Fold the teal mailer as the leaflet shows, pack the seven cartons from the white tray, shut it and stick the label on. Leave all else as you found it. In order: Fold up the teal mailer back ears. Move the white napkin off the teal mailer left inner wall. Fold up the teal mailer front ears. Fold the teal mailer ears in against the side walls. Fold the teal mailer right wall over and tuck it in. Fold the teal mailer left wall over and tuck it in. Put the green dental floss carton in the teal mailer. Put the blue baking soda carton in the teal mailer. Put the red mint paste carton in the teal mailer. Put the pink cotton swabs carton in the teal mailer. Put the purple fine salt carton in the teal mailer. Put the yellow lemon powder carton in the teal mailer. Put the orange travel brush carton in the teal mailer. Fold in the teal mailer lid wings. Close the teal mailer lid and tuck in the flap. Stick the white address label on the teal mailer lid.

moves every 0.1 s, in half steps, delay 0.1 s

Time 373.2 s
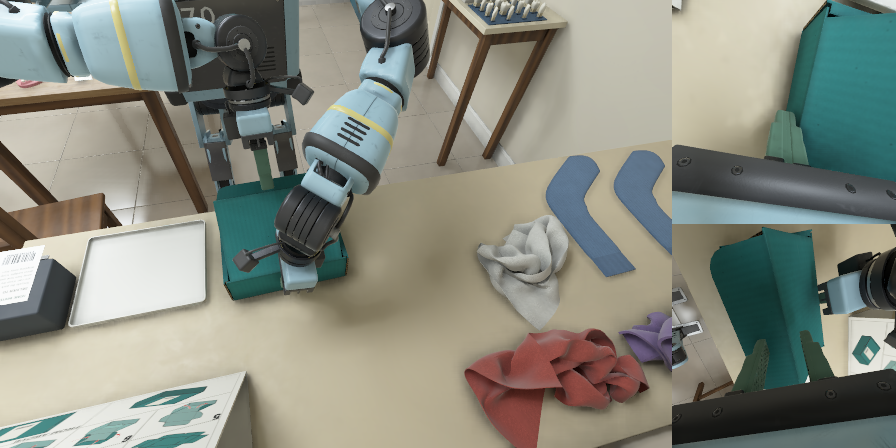C554 R468610356509594466524465409037e391546353 L478642324476597504477491597000e521560386

R501536494498502500500
R502536490504502501500
R502536490506500501500
R501534494498500500500
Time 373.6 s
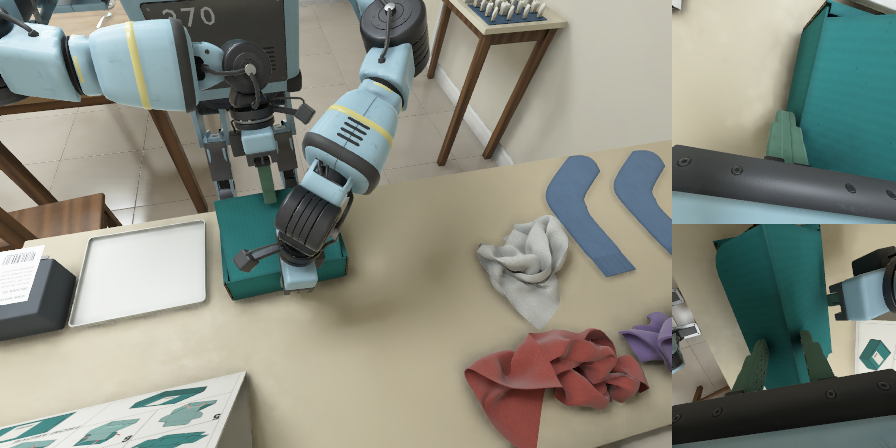C554 R469618355509594466523465409037e391551353 L478642324477597503477491597000e521560386

R500532500484500496500
R499530506477500494500e512510503
R498530508473500491500e514510503
R498530510475500492500
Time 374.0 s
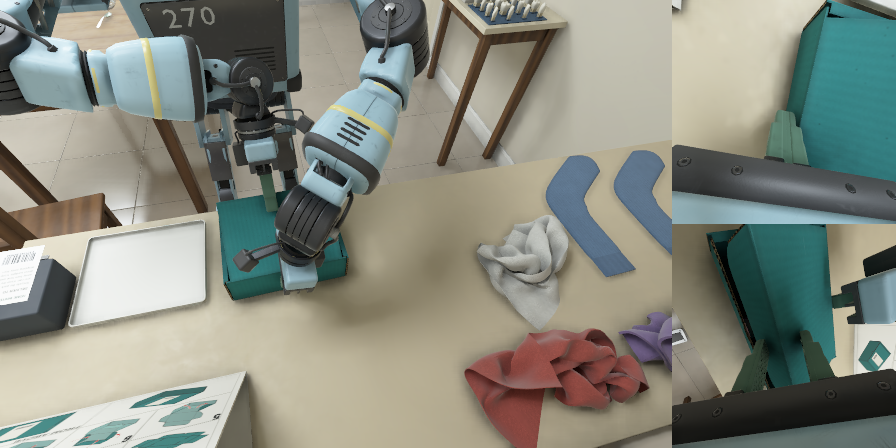C554 R468624355511589456522454414037e393554354 L478642324477597503477491597000e521560386

R498528510483500496507
R498520510500500500500
R497512512519500505514
R498506510529500507500
